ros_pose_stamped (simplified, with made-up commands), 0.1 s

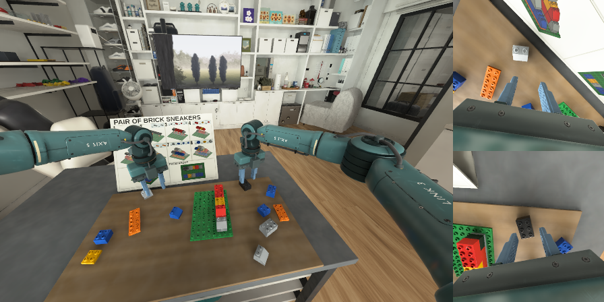R 578 -172 58, 0 1 -100, 31 -95 -1, 44. L 564 181 65, 0 -1 -100, 51 -86 1, 44. Base. Camera 119 -14 463, 85 -13 -50, -15 -99 0
right_pose: {position: {x: 0.5780, y: -0.1717, z: 0.0585}, orientation: {x: -0.988, y: -0.155, z: -0.001, w: 0.005}}
right_gripper: {position: 0.0445}
left_pose: {position: {x: 0.5642, y: 0.1815, z: 0.0649}, orientation: {x: 0.965, y: 0.263, z: -0.002, w: 0.004}}
left_gripper: {position: 0.0438}
base: {forward: 0.0000, left: 0.0000, turn_left: 0.000}

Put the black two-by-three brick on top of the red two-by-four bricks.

right_pose: {position: {x: 0.5798, y: -0.1660, z: 0.0575}, orientation: {x: -0.988, y: -0.155, z: -0.002, w: 0.005}}
left_pose: {position: {x: 0.5842, y: 0.2181, z: 0.0587}, orientation: {x: 0.951, y: 0.308, z: 0.002, w: 0.002}}
base: {forward: -0.0001, left: 0.0001, turn_left: 0.000}
